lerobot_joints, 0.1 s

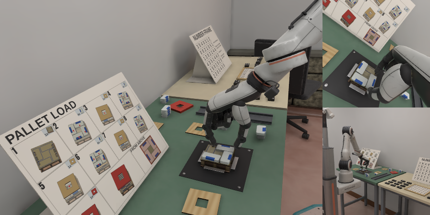R joints -32 9 127 -65 26 78, 541 238 64, 0 1 -100, 100 -2 0, 32, tips 21 29 177, 21 102 178, 9 63 90, -14 60 80, -31 59 73. Torso joints 479. Base. Camera 419 871 483, 41 -81 -42, -90 -42 -9
{"j1.pos": -31.9, "j2.pos": 9.0, "j3.pos": 126.8, "j4.pos": -65.3, "j5.pos": 25.5, "j6.pos": 78.3, "grip.pos": 24, "thumb_x.pos": 20.7, "thumb_y.pos": 29.3, "thumb_z.pos": 176.6, "index_x.pos": 21.2, "index_y.pos": 102.4, "index_z.pos": 178.3, "middle_x.pos": 8.9, "middle_y.pos": 62.8, "middle_z.pos": 90.0, "ring_x.pos": -14.1, "ring_y.pos": 60.5, "ring_z.pos": 80.0, "little_x.pos": -30.9, "little_y.pos": 59.2, "little_z.pos": 72.8, "t1.pos": 479.1, "forward.pos": 0.0, "left.pos": 0.0, "turn_left.pos": 0.0}

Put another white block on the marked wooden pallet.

{"j1.pos": -30.3, "j2.pos": 8.2, "j3.pos": 125.0, "j4.pos": -59.5, "j5.pos": 26.1, "j6.pos": 70.4, "grip.pos": 30, "thumb_x.pos": 20.7, "thumb_y.pos": 23.5, "thumb_z.pos": 176.5, "index_x.pos": 21.2, "index_y.pos": 109.0, "index_z.pos": 178.3, "middle_x.pos": 8.9, "middle_y.pos": 61.2, "middle_z.pos": 99.3, "ring_x.pos": -14.1, "ring_y.pos": 59.3, "ring_z.pos": 85.3, "little_x.pos": -30.4, "little_y.pos": 57.7, "little_z.pos": 76.8, "t1.pos": 479.0, "forward.pos": 0.1, "left.pos": 0.1, "turn_left.pos": 0.0}
